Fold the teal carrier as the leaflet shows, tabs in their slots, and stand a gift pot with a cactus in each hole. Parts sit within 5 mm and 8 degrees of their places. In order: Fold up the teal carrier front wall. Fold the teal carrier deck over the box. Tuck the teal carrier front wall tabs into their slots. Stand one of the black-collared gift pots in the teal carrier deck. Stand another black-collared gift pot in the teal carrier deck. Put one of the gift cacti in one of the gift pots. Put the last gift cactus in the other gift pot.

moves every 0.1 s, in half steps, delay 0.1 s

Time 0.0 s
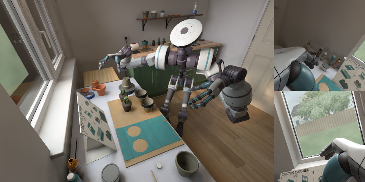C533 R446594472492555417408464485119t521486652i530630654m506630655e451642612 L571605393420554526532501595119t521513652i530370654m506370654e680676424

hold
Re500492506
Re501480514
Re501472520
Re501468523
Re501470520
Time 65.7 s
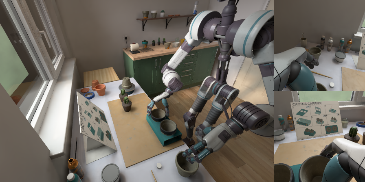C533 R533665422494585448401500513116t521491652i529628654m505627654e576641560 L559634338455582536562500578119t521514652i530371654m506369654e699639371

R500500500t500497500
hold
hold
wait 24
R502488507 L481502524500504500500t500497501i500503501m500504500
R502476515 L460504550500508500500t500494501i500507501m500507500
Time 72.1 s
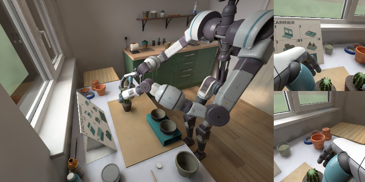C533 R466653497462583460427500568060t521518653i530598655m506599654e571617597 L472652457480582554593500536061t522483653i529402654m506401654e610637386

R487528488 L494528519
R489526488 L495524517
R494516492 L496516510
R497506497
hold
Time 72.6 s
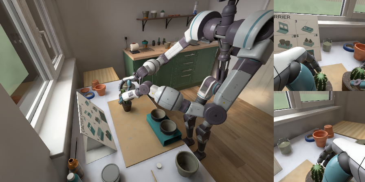C533 R463659495462583460427499568060t521518653i530598655m506599654e570621592 L471658461479582554593500536061t522483653i529402654m506401654e610638391

Rt500502500i500498500m500498500 Lt500498500i500502500m500501500
Rt500506500i500495500m500495500 Lt500495500i500505500m500505500
Rt500509500i500492500m500492500 Lt500492500i500508500m500508500
Rt500511500i500490500m500490500 Lt500490500i501510500m500510500
Rt500511500i500489500m500489500 Lt499489500i501511500m500511500
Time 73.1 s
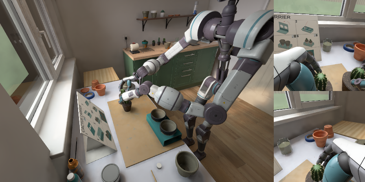C533 R463659495462583460427499568047t522524653i530591655m506592654e570621592 L471658461479582554593500536048t522477653i529408654m506408654e610639391

Rt500510500i500489500m500489500 Lt499490500i500511500m500511500
Rt500499500i500499500m500501500 Lt500490500i500499500m500505500
Rt500502499i500498499m500503500 Lt500500499i500501500m500499500
Rt501508498i499495498m500501499 Lt501496498i500505499m500501499
Rt501510497i499493498 Lt501492497i499510498m500504498
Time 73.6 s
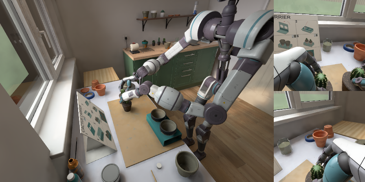C533 R463659495462583460427499568035t521530653i530586655m506586654e570621592 L471658461479582554593500536035t521470654i530413655m506415655e610638391

Lt501488498i499510498
Rt501510498i500490498m500496499
hold
hold
Rm500499500
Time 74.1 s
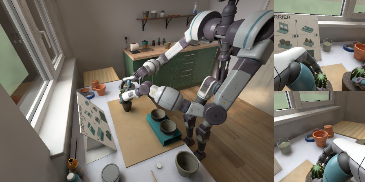C533 R463659495462583460427499568032t521532653i530586655m506582653e570621592 L471658461479582554593500536033t521469653i530415655m506417654e610639391

Rt501507499i500493499
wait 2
R500476500e490490505 L500478500
R500452500e485482508 L500452500
R500420500e479476508 L499420499
R504402498t502510498i500492498e475472507 L503402497e466466469
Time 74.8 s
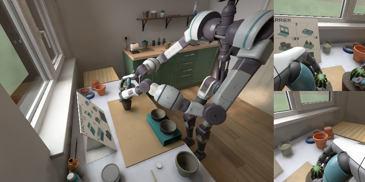C533 R463653494462583460427499568032t521531653i530585655m506582654e569619592 L471652461479582554593500536033t521470653i530415655m506417654e609638391

R512396492500498500500t502511498e472474504 L511396491e468464461
R522398479500496500500i500491498e472478499 L522398479500498500500e481472464
R542424457500490500500t502512498i499490498m500498500e478490491 L545422459500492500500e512492463
R559448437500484500500e485502484 L565448440500488500500e540504455
R573476425501480499500e492514476 L580476429500486497500e564514453
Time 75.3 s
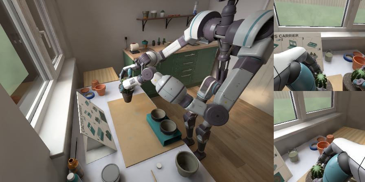C533 R469629488463583458424499565031t521532653i530585655m506582654e562614593 L477628455476582552591501540033t521470653i530415655m506417654e605632382

R575486422500480500500e496518472 L582488424501484499500e573516452
R577498421500480500500e497522470 L582498424501484499500e581516452
R575502422499480499500e498524466 L582502424499484499500e584512455
R574498421499480499500e497524462 L581498425499484499500e584506455
R575498422500480500500e496524459 L581500425499484499500e587502454
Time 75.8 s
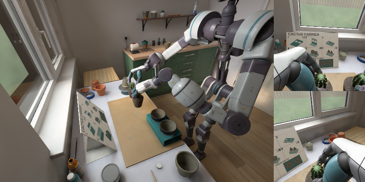C533 R491627465473583451412499548031t521531653i530585655m506582654e561620583 L500626433468582548584500555033t521470653i530415655m506417654e629636368

R575500422500480500500e496526456 L582502424501484499500e591500456
R577498421500480500500e495524452 L582500424501484499500e593496457
R577498421500480500500e495524449 L582500424499484499500e594490458
R575498422499480499500e496524445 L582500424499484499500e596486460
R575500422500480497500e497524444 L582500424499484499500e598480460
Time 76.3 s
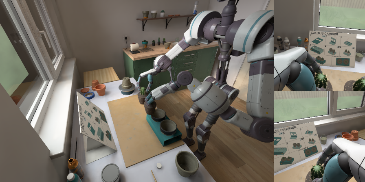C533 R511627444482583447405499532031t521531653i530585655m506582654e560627570 L522626412461582543574500567033t521470653i530415655m506417654e654635357

R575500422500480500500e498524439 L581500425499484499500e600474461
R572498423500480500500e498522439 L580500426500484500500e601470462
R570500426499482499500e498520439 L577500429501484499500e600466466
R558498439499484499500e499516448 L565500440500486497500e584468473
R543498455500488500500e499510462 L549498455499490499500e563472481
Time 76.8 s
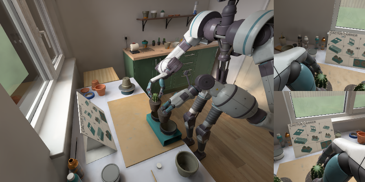C533 R529627426490583445401500517031t521531653i529585655m506582654e560632557 L540626395456582538565500576033t521470653i530415655m506417654e676629349

R523500478 L526500477e536484490
R508498494 Le511494497
R501498501499498499500
hold
hold
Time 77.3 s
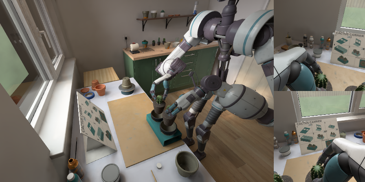C533 R533627422493583445401500513031t521531653i530585655m506582654e560633552 L544627391456582536563500578033t521470653i529415655m506417654e684625347

hold
L501498499
L501498499
L501498499
hold
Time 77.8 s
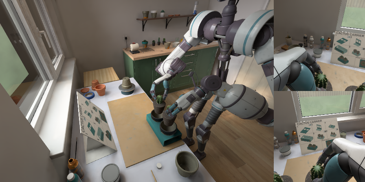C533 R533627421493583445401500513031t521531653i530585655m506582654e560633552 L544627390456582536563500578033t521470653i529415655m506417654e684625347

hold
R500518503 L501520501
R499540504 L501540501
R499558504e521510524 L501556501e526510516
R499558501e520508523 L500558500e526508516
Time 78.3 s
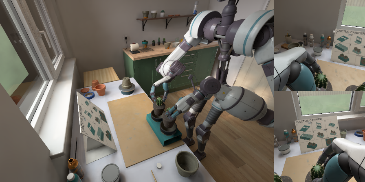C533 R533635422493583445401500513031t521531653i529585655m506582654e563634555 L544634390456582536563500578033t521470653i529415655m506417654e687626349

R499562501e522508523 L501564499e526510518
R501564501e524510521 L501562499e525510520
R501560501e524508519 L501560501t500489497i500509498m500502500e522510520
R501554501e519508515 L501554501e518510519
R500540503e515504511 L500542500e514508515
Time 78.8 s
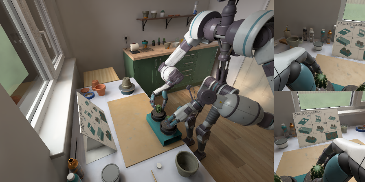C533 R533650422493583445401500512031t521531653i529585655m506582654e567636559 L544649390456582536563500578033t520470653i530415655m506417654e692628353

R500532503e512504508 L501530499e509506511
R499518501e507502504 L501518499e507502507
R500518500t502509498i500492498e506502503 L501518501t502491499i500506499m500502500e506502505
R500510500t501503500i500497500m500499500e501500501 L500510500t500497500i500502500m500501500e503502503
Rt499500500i500501500m500501500 Lt499500500i500499500m500499500e501500501
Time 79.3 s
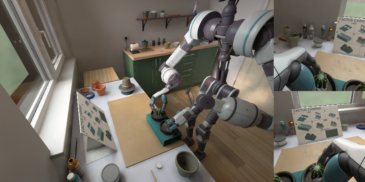C533 R533656422493583445401500513031t522531653i530585655m506582654e570637561 L544656391456582536563500578033t520470653i530415655m505417655e695630355

Rt499499500 Lt499500500
Rt499499500m500501500 Lt500501500i500499500m500498500
Rt500499500i500501500m500502500 Li500499500
Rt500497500i500503500m500503500 Lt500503500i500497500m500497500
Rt500494499i500506499m500507500 Lt500507500i500493500m500493500
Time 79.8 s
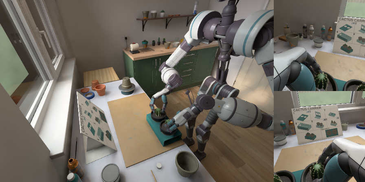C533 R533657422493583445401500513037t521529654i530588655m506584654e570637561 L545656390456582536563500578039t520473653i530412655m505414655e695630356

Rt500492499i500508499m500510500 Lt501510500i500491500m500490500
Rt500492500m500510500 Lt501506500
R500500500i500503500 Lt501502500
Rt500498500 Lt501500500m500497500
Lm500497500
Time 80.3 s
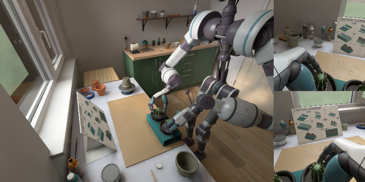C533 R533657422493583445401500513056t521520653i530596654m506596654e570637561 L545656390456582536563500578056t521481653i530404655m506405654e695630356

hold
Lm501497500
hold
Rm500501501 Lm500497501
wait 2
R502488507 L504490496
R502476515 L512478489
R503464524 L518464484
R504458528 L525458482m500501500e517468469
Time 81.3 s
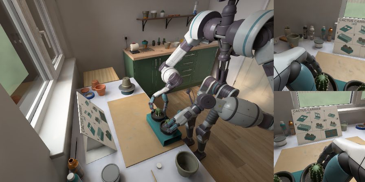C533 R533654424493583445401500513056t521520653i530596654m506597655e570636564 L546653389456582536562500578057t521481653i530404655m506402655e697627353

R502446540m500500499e485480529 L530446473e523454459
R498436552t500498500i500502500m500501499e481472539 L535436461t500501500i500499500m500500499e530438449
R489432563t500495500i500505500m500505499e482462553 L535432446t500505500i500495500m500496500e537422441
R481442572t500491500i500508500m500508500e484454566 L535440434t500508500i500492500m500492500e542412441
R474446576t501489500i500510500m500510500e484448572 L532446429t500510500i500490499m500490500e542406444
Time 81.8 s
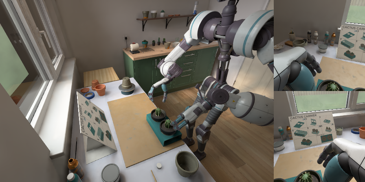C533 R533640435493583445401500513060t521518653i530598654m506598654e567631572 L554640380455582536562500578060t521482653i530402655m506401654e703615343

R473452572t501489500i500511500m500511500e487448571 L530452430t500511500i500489500m500489500e543406452
R476460559t500489500i500511500m500511500e492454560 L524460441t500511500i500489500m500489500e535422464
R482470543t500489500i500510500m500511500e495462544 L516470455t500511500i500489500m500490500e526442477
R490486523t500489500i500510500m500510500e497478524 L509486475t500511500i500490500m500490500e512470489
R496494507t500489500i500510500m500510500 Lt501511500i500492500m500490500e504490496
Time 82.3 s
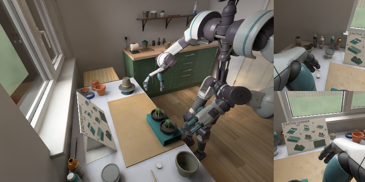C533 R527628452493583445401500512095t521501653i530616655m506616654e564618589 L561628364456582536563500578094t521499653i530384655m506384655e713593332

Rt500490499i500509499m500510500 Lt501510499i500494500m500489500
Rt500493499i500507499m500508500 Lt500507499i500493499
L500498500
Ri500501500
Lm500499500
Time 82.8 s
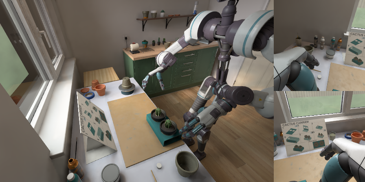C533 R526628453493583445401500513119t521486652i530630653m505630654e564617590 L561627363456582536563500578119t521514652i530372654m506371655e713592331

L499500501
hold
hold
hold
hold
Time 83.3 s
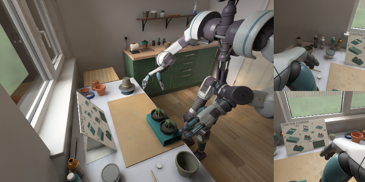C533 R526628453493583445401500513119t521486652i530630654m505630654e564617590 L561627363456582536563500578119t521514652i530372654m506370655e713592331

hold
hold
hold
hold
hold
